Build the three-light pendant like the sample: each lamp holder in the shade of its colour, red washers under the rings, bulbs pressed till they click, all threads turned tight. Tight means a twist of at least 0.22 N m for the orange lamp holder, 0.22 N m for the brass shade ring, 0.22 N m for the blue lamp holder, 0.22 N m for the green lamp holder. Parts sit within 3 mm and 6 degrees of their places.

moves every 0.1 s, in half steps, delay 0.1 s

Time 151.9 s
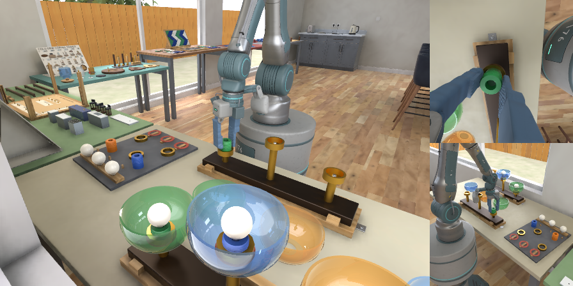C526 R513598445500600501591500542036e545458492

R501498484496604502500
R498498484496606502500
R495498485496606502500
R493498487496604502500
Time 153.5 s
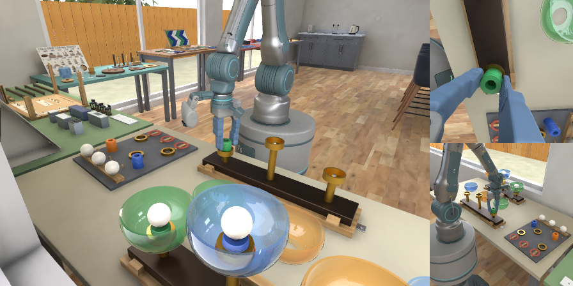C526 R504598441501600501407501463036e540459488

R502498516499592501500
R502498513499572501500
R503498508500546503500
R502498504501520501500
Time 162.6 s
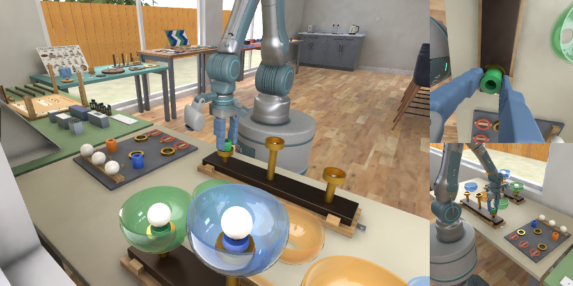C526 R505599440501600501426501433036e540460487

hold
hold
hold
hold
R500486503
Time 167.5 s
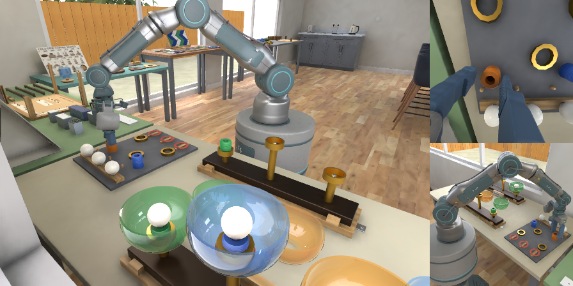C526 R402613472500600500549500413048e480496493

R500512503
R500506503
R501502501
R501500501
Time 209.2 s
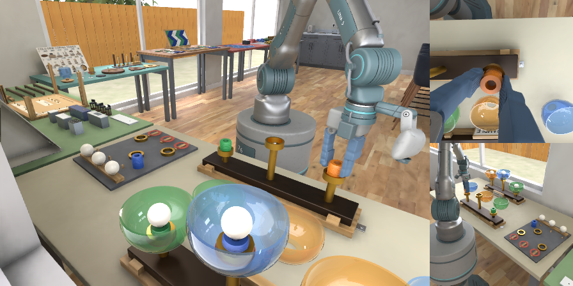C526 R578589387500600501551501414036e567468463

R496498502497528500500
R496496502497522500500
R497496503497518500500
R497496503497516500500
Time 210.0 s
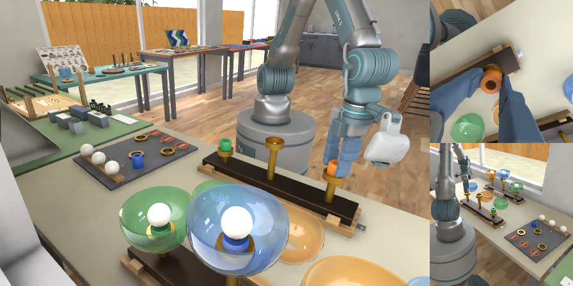C526 R576589387500600501515501401036e566468463

R497496503497510500500
R497496503497510500500
R497498503497510500500
R497498503497510500500
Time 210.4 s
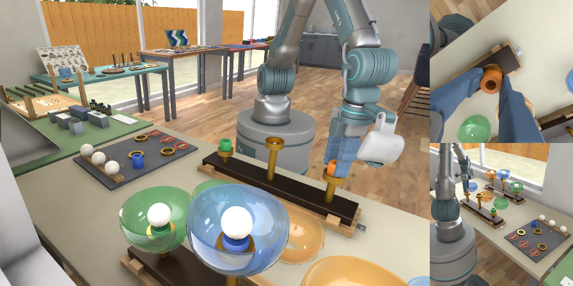C526 R576589386500600501506501400036e566468463

R497498503497510500500
R497498503497510500500
R497498503497510500500
R499498504497508500500
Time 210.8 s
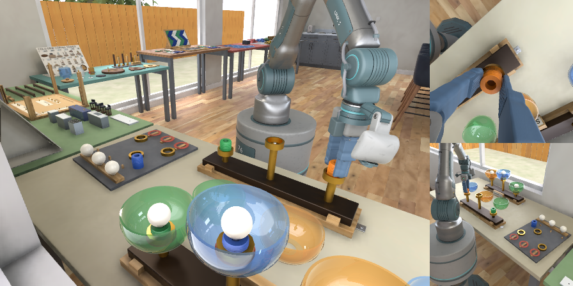C526 R575589386500600501499501400036e566468463

R500498503500498500500
hold
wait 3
R500498503500502500500
R500498503500506500500
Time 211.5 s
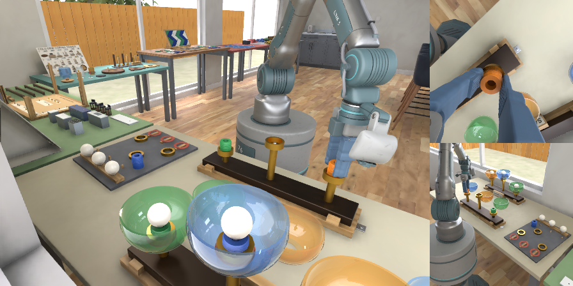C526 R575589386500600501497501400036e566468463

R500498503500508500500
hold
hold
R500498503500502500512
hold
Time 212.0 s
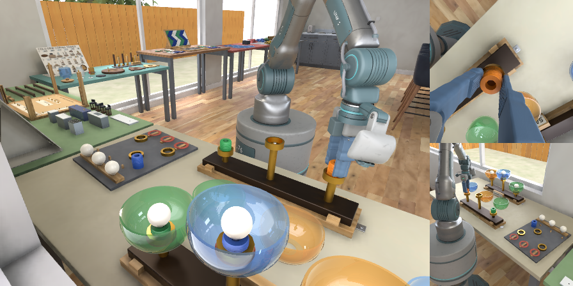C526 R575589386500600501495501400036e566468463

hold
hold
R500492503500502500500
R501476501
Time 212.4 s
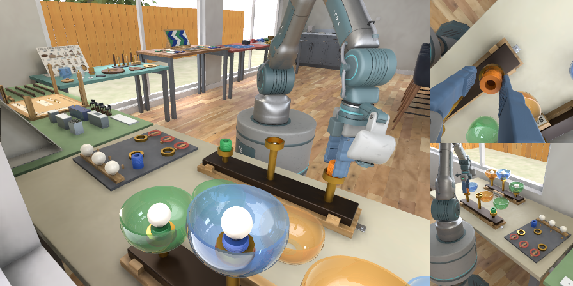C526 R575589386500600501494501400048e566468463

R500456500
R494440503500494500500
R483436509500488500500
R455450524500478500500
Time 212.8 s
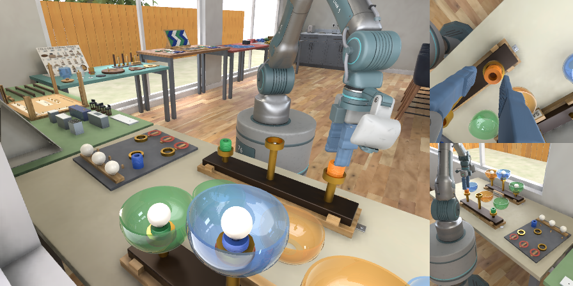C526 R574579386500600501496501400048e565466467

R427468538499468501500
R410484544499462501500
R406496546501458501500
R405504547501452501500
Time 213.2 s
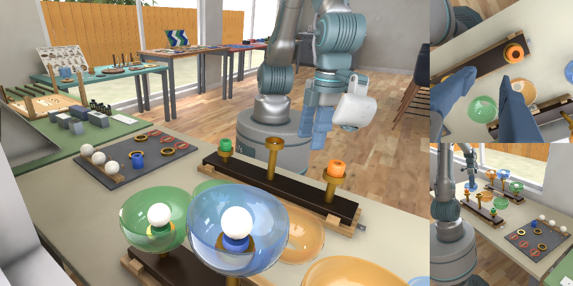C526 R558573394500600500521500402048e560461476

R405508547501450501500
R406512549500448503500
R405514547500446503500
R405516547500442503500
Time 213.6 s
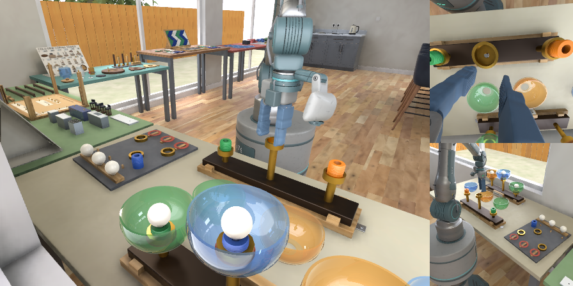C526 R537576404500600500557500417048e554460482

R405516547500440503500
R405518547501440501500
R405518547501440501500
R406520546500440503500
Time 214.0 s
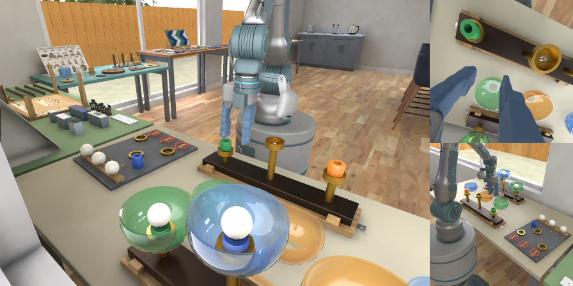C526 R516580413501600500587500450048e548459484

R406520546500438503500
R405522547500438503500
R405522547500438503500
R406522546502440504500
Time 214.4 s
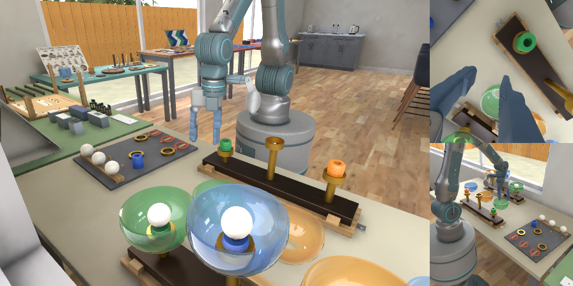C526 R496585423501600499600499495048e540460484

R406522546503440503500
R405522547503442503500
R405522547500444503500
R406522546500444503500
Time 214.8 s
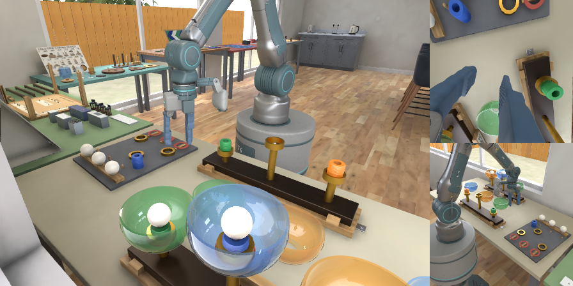C526 R475590433501600500592500539048e529464484

R406522546501446501500
R405524544503450503500
R405526544502454504500
R406526546500458503500
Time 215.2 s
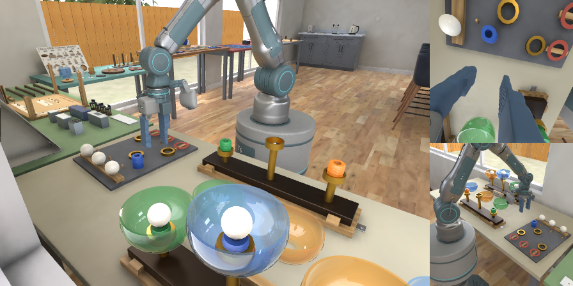C526 R455596442501600500570500571048e517469484

R410526544500462503500
R429526537501470501500
R450524524501478501500
R473520510
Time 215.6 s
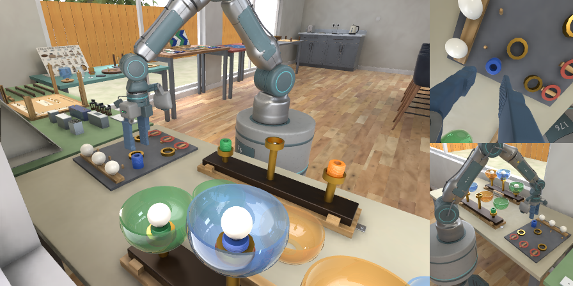C526 R437602451501600500549500587048e504476485

R493518504500498503500
R501510501500500503500
R503506500
hold
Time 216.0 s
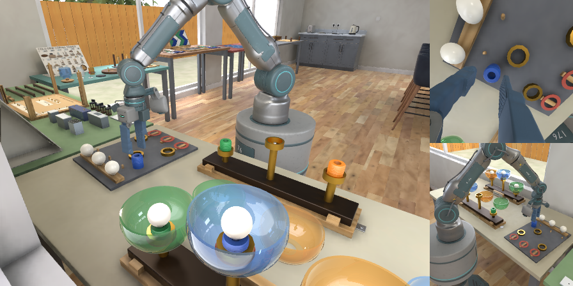C526 R435605452500600500547500588048e500479484

hold
R501498501
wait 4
R501498499
R503498497
hold
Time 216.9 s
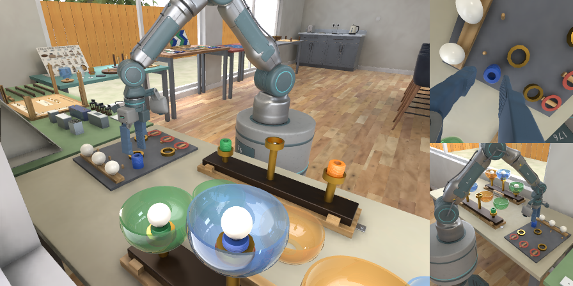C526 R435606451500600500547500588048e500479484

hold
R501498501
R501500501
R502516504
R502530504
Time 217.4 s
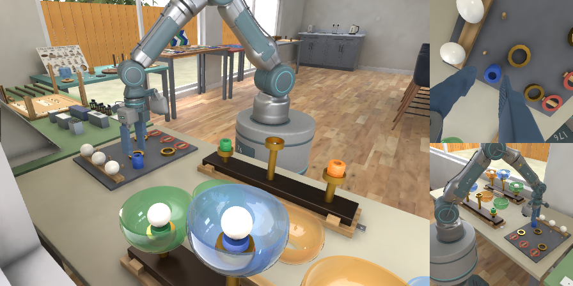C526 R435606451500600500547500588048e500479484

R502536504
R501534501
R501524499
R500512497
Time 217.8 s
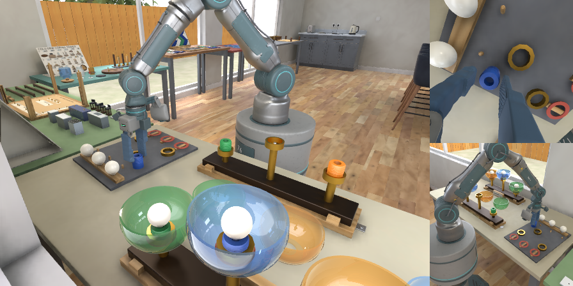C526 R435614452500600500547500588048e497482483

R500506497
hold
hold
R501498501
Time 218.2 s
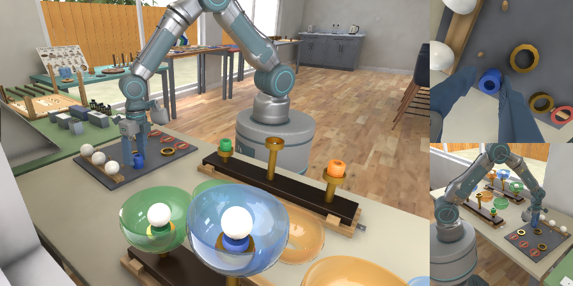C526 R435616451500600500547500588048e496484482

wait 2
R500496500500500500479
hold
R503498500
hold
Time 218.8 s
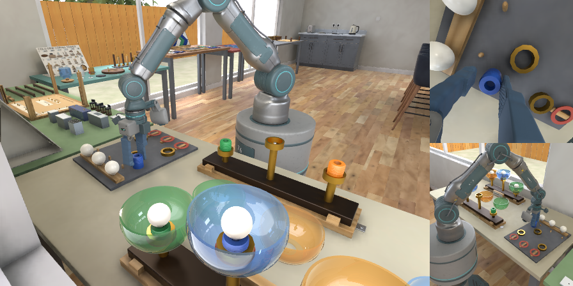C526 R434616451500600500547500588044e495484482

hold
R501498501
R501496501
R506478500500498500500
R513458498500494500500
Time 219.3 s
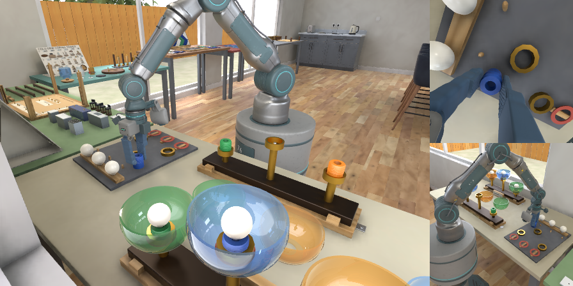C526 R435616451500600500547500588036e496484482

R538442489500484500500
R566438480500474500500
R584440473500468500500
R589446471500466500500
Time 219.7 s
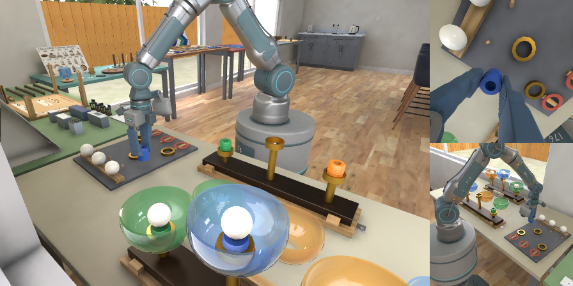C526 R442605449500600500536500593036e505476483

R586454474501464499500
R583458474501462499500
R579462476499462499500
R577462477499464499500
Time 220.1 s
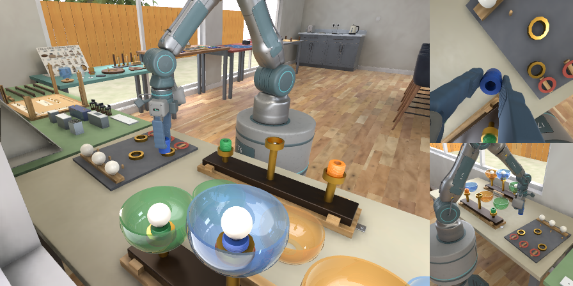C526 R461595443499600500510500600036e519467485

R576464479499464499500
R576466479501462499500
R575468477501462499500
R572468477499464499500
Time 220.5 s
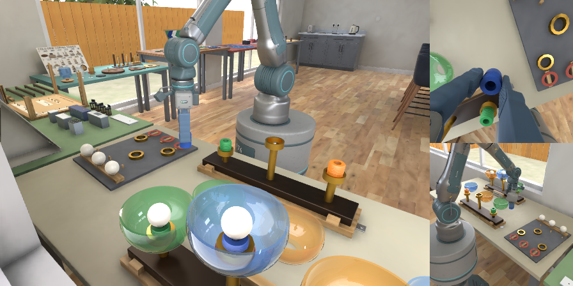C526 R477588438499600500482500598036e532462488

R573468479499464499500
R575468480499464499500
R576468479500464500500
R576468476501462499500
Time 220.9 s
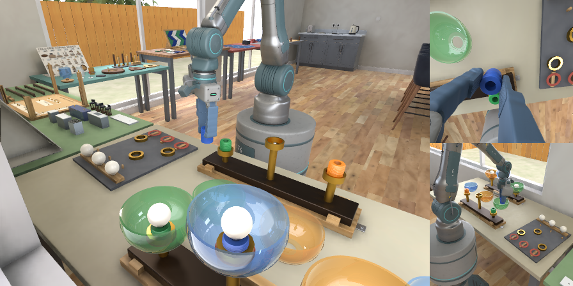C526 R493581433499600500455500589036e542458492

R579468476500462497500
R580466477499464499500
R586466477499464499500
R591468474500464497500
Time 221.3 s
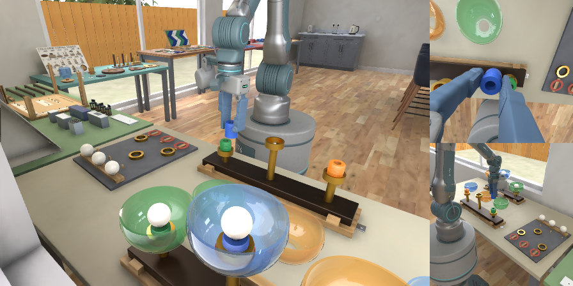C526 R510574428499600500432499573036e550456496

R596472470500466497500
R596476470499468499500
R577492477499474499500
R553510485500482497500
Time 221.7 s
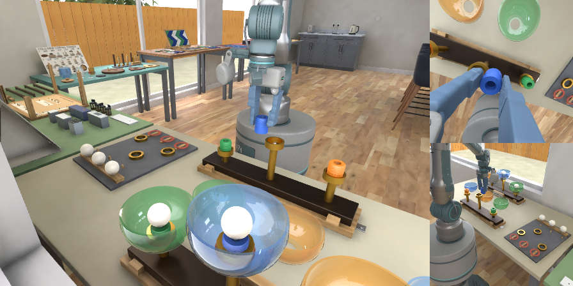C526 R530569421499600500415499553036e555455499

R527520492
R508518497499498499500
R500512503
R500506503
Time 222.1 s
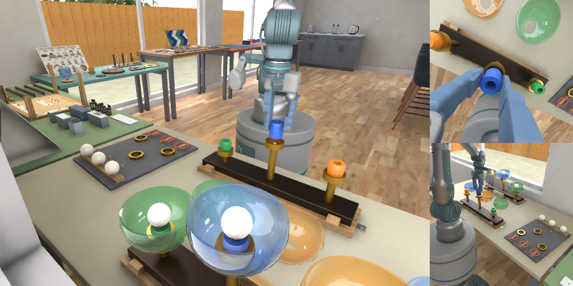C526 R538572419500600500411500545036e556456496

hold
R503500503
hold
R500498503
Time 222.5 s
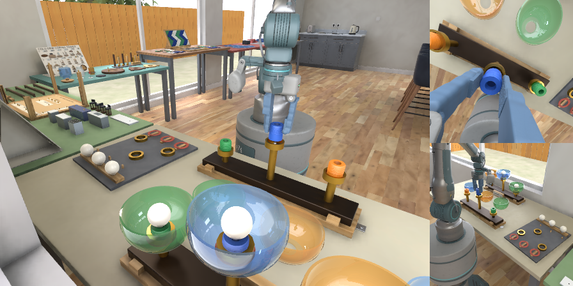C526 R538573419500600500411500546036e556456496

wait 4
R502496504
R500496506
hold
hold
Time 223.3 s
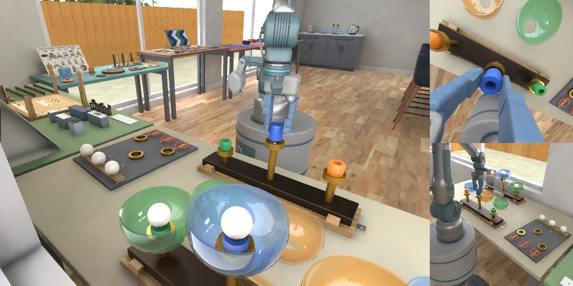C526 R538573419500600500411500546036e556456496

hold
R501500501
R500502500
R500504500
R500506500
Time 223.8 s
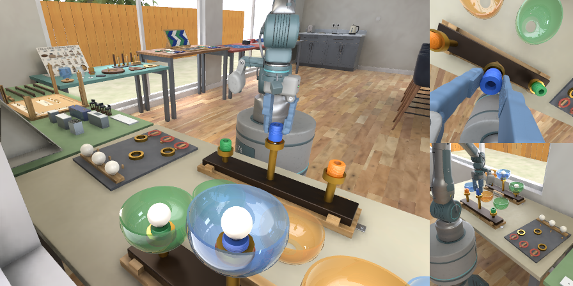C526 R537574419500600500411500546036e556456496

R500506503
R500506503
R500506503
R501506501
